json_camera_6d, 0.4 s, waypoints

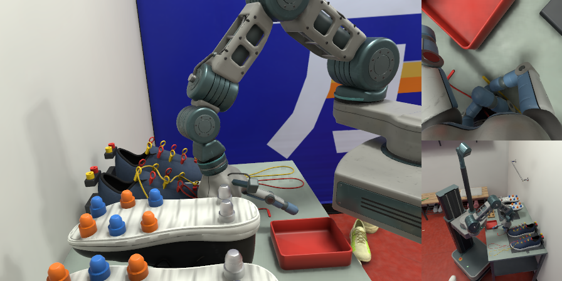R 62 199 715, 33 89 31, -94 30 16, 83, tips 0 -126 136, 8 0 132, 0 -23 98, -8 0 132. Base. Camera 433, -7 -94 -34
{"arm": {"position": [0.062, 0.199, 0.715], "rotation": [-0.050, 0.347, -0.937, -0.941, 0.298, 0.160], "gripper": 0.083, "thumb": [0.000, -0.126, 0.136], "index": [0.008, 0.000, 0.132], "middle": [0.000, -0.023, 0.098], "ring": [-0.008, 0.000, 0.132]}, "base": [0.000, 0.000, 0.000]}

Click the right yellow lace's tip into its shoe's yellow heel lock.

{"arm": {"position": [0.061, 0.180, 0.707], "rotation": [-0.050, 0.347, -0.937, -0.941, 0.297, 0.160], "gripper": 0.083, "thumb": [0.000, -0.126, 0.136], "index": [0.002, 0.000, 0.129], "middle": [0.000, -0.024, 0.098], "ring": [-0.002, 0.000, 0.129]}, "base": [0.000, 0.000, 0.000]}
